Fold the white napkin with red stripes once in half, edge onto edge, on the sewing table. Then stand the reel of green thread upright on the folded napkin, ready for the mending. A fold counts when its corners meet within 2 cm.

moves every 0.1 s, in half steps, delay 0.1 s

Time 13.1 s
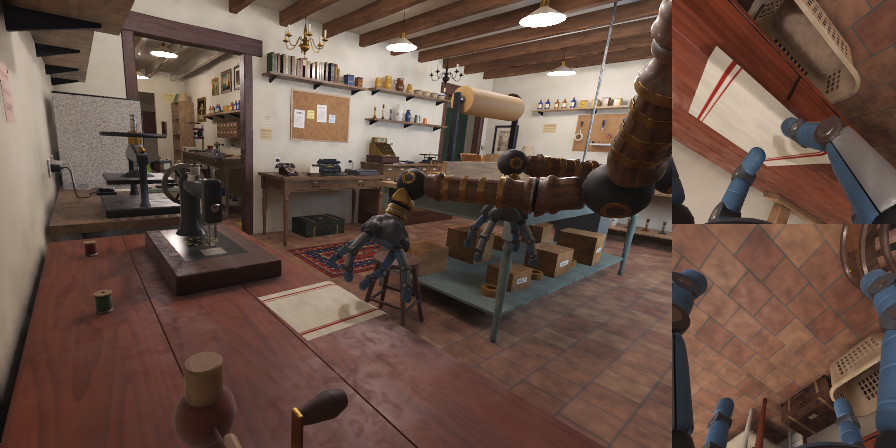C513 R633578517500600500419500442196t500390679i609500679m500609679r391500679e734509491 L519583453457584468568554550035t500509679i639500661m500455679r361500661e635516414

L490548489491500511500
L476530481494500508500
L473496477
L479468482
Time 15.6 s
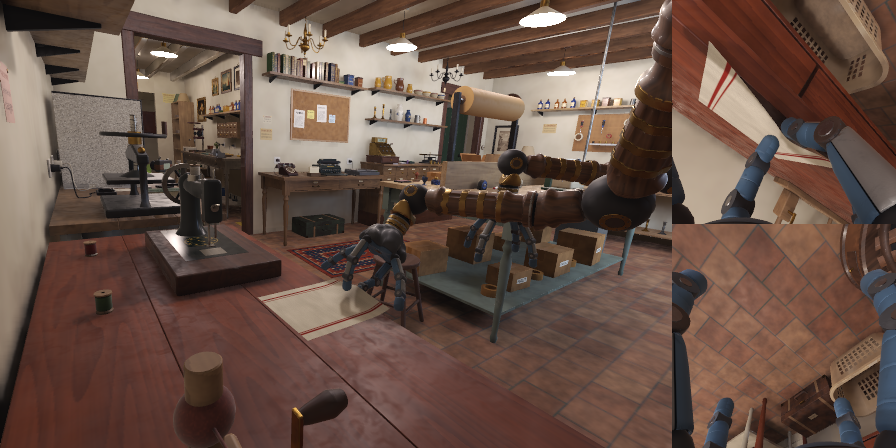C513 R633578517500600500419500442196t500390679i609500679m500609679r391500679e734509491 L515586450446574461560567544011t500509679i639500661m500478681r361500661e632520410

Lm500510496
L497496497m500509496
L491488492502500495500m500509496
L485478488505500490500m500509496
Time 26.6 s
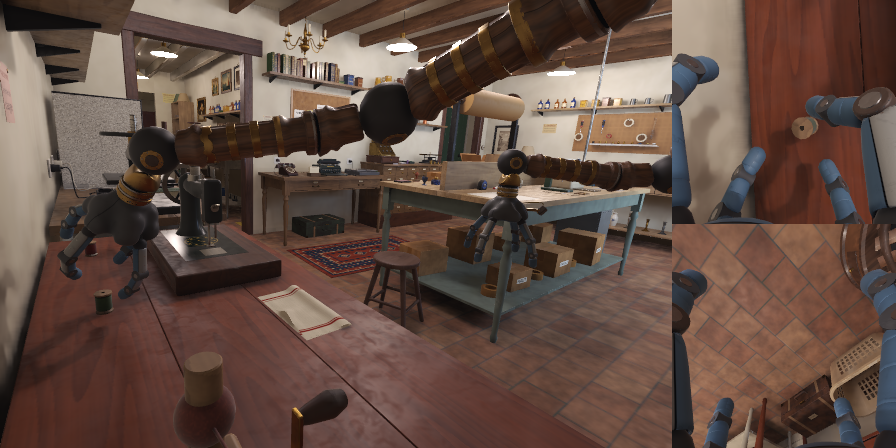C513 R633578517500600500419500442196t500390679i609500679m500609679r391500679e734509491 L384565416445582518532500595070t500545679i597500679m500455679r423500682e524485415

Lr513500499
Lr513500499
Lr513500498
Lr513500498
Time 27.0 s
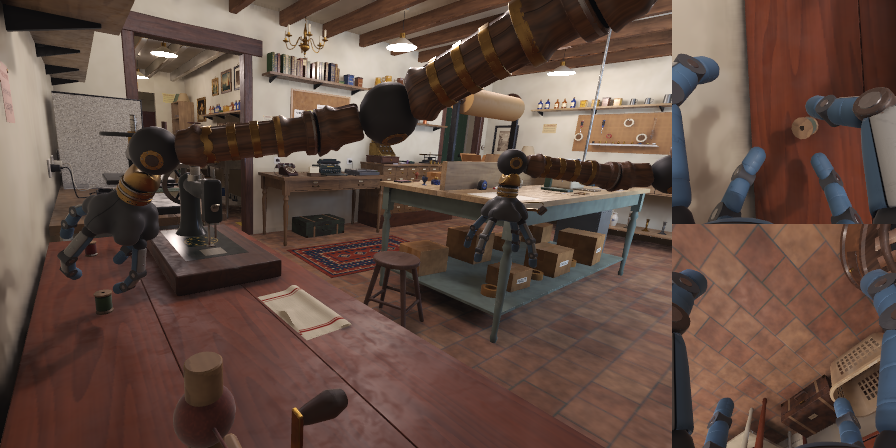C513 R633578517500600500419500442196t500390679i609500679m500609679r391500679e734509491 L384565416445582518532500595070t500545679i597500679m500455679r440500682e524485415

Lr513500497
Lr513500497
Lr513500496
Lr512500496
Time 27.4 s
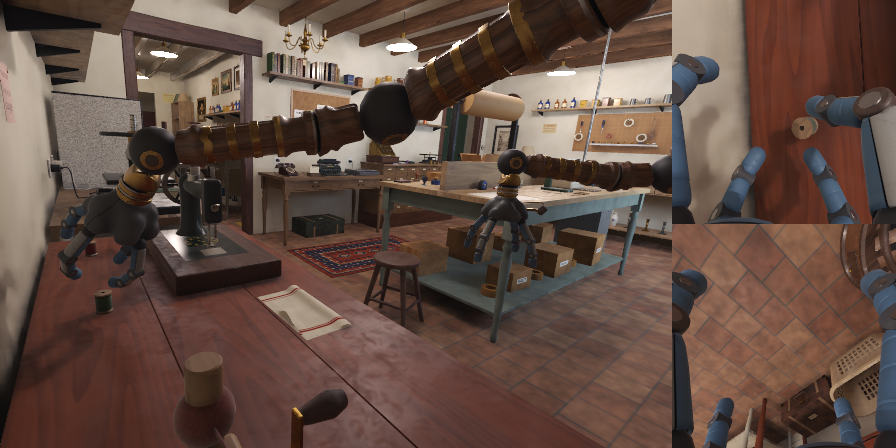C513 R633578517500600500419500442196t500390679i609500679m500609679r391500679e734509491 L384565416445582518532500595070t500545679i597500679m500455679r456500678e524485415

Lr512500496
Lr512500495
Lr512500495
Lr511500494
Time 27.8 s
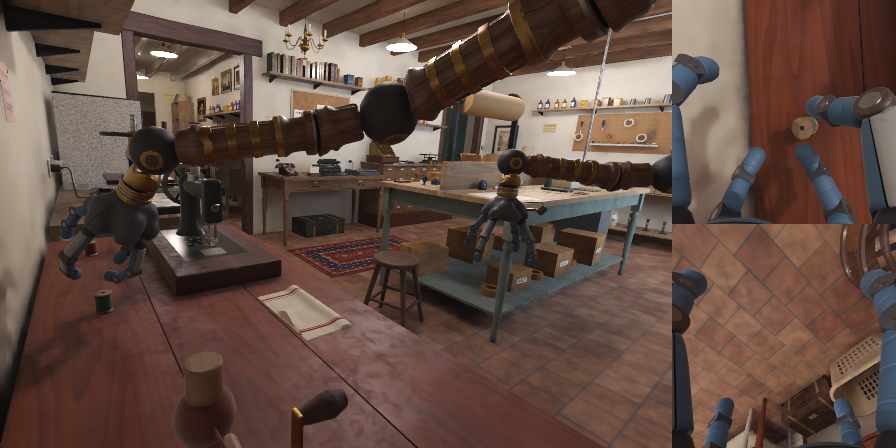C513 R633578517500600500419500442196t500390679i609500679m500609679r391500679e734509491 L384565416445582518532500595070t500545679i597500679m500455679r470500673e524485415

Lr511500494
Lr511500494
Lr510500493
Lr510500493
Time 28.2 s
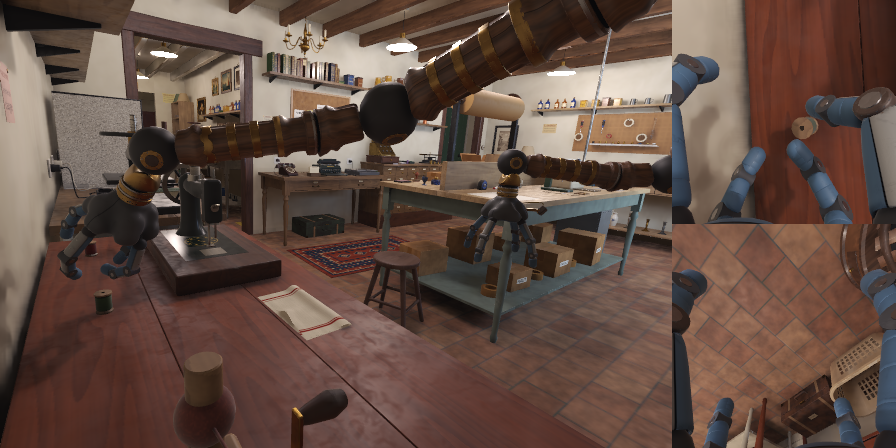C513 R633578517500600500419500442196t500390679i609500679m500609679r391500679e734509491 L384565416445582518532500595070t500545679i597500679m500455679r483500666e524485415

Lr510500493
Lr509500492
Lr509500492
Lr509500492
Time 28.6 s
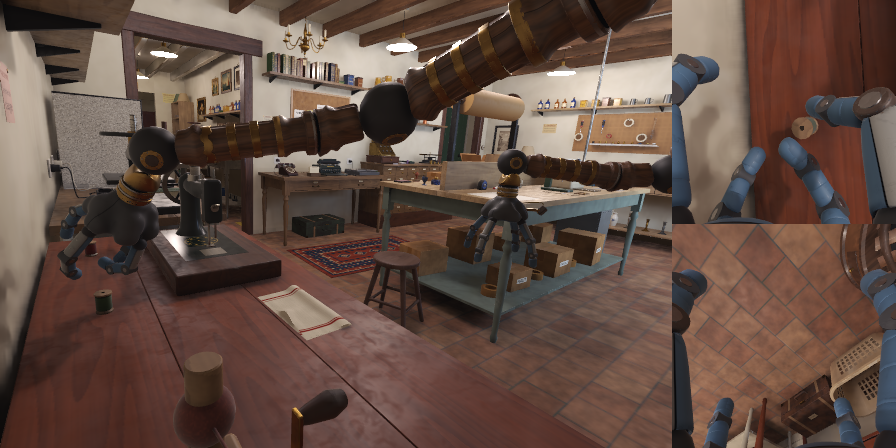C513 R633578517500600500419500442196t500390679i609500679m500609679r391500679e734509491 L384565416445582518532500595070t500545679i597500679m500455679r495500657e524485415

Lr508500491
Lr508500491
Lr508500491
Lr507500491
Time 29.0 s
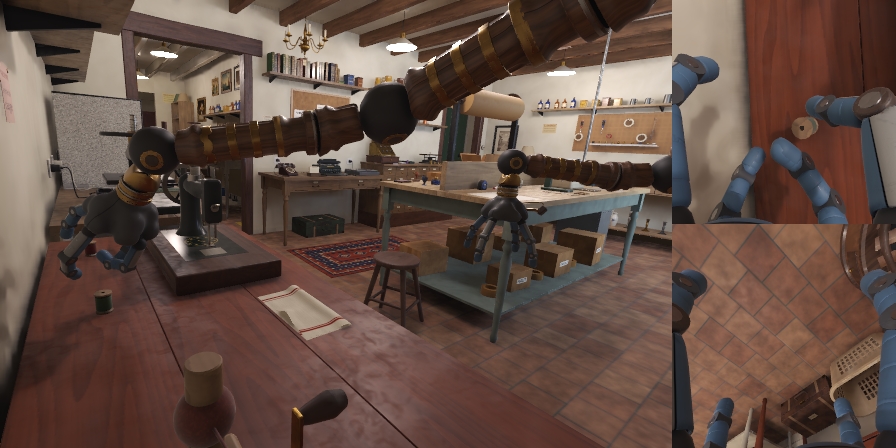C513 R633578517500600500419500442196t500390679i609500679m500609679r391500679e734509491 L384565416445582518532500595070t500545679i597500679m500455679r504500647e524485415

Lr507500491
Lr506500490
Lr506500490
Lr506500490
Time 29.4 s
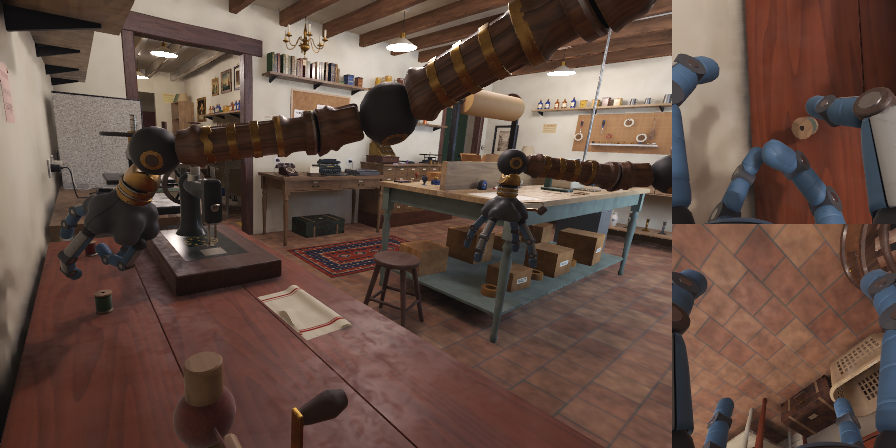C513 R633578517500600500419500442196t500390679i609500679m500609679r391500679e734509491 L384565416445582518532500595070t500545679i597500679m500455679r513500636e524485415

Lr505500490
Lr505500491
Lr505500492
Lr504500493
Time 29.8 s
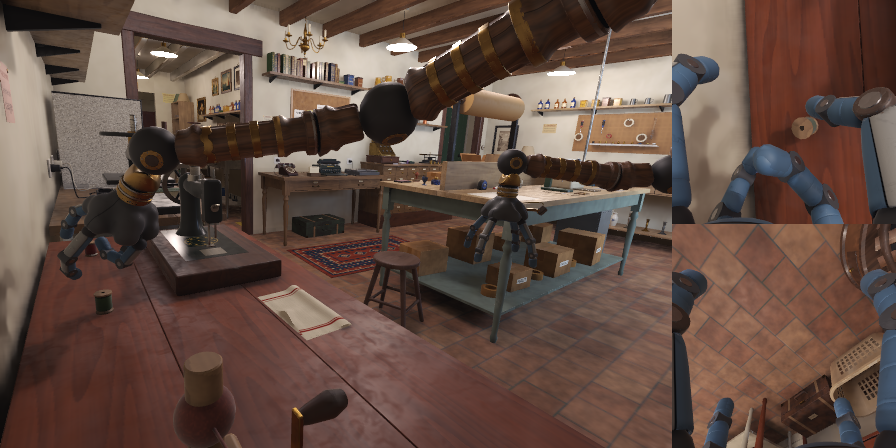C513 R633578517500600500419500442196t500390679i609500679m500609679r391500679e734509491 L384565416445582518532500595070t500545679i597500679m500455679r518500626e524485415

Lr504500493
Lr504500493
L502504499r504500494
L505524502
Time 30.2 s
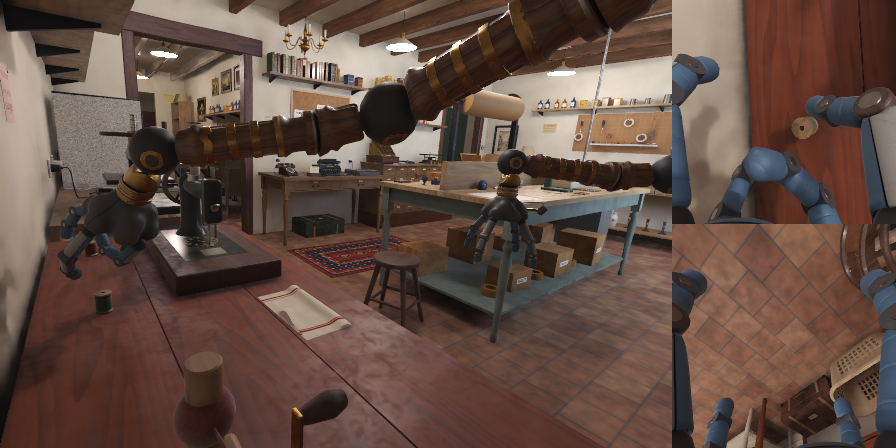C513 R633578517500600500419500442196t500390679i609500679m500609679r391500679e734509491 L383565416445582518532500595070t500545679i597500679m500455679r524500617e524485415

L507546502
L506560500
L504564501
L503552501500502500500
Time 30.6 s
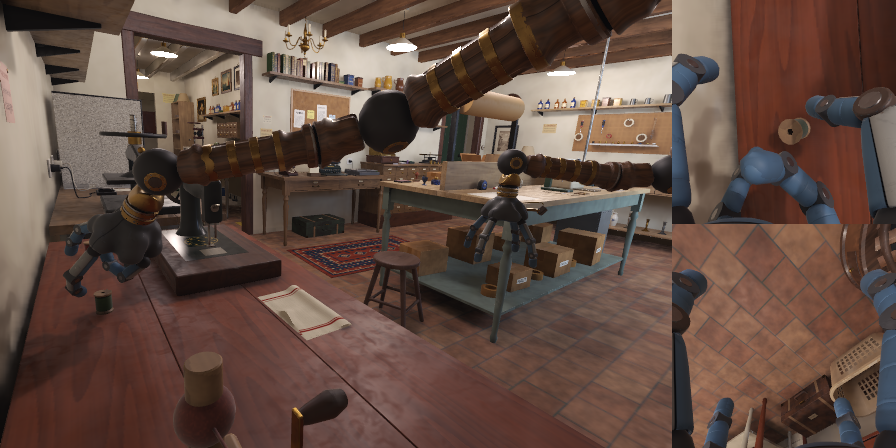C513 R633578517500600500419500442196t500390679i609500679m500609679r391500679e734509491 L384576417446582518532500595070t500545679i597500679m500455679r526500614e523489412

L504534499
L504514499
hold
hold
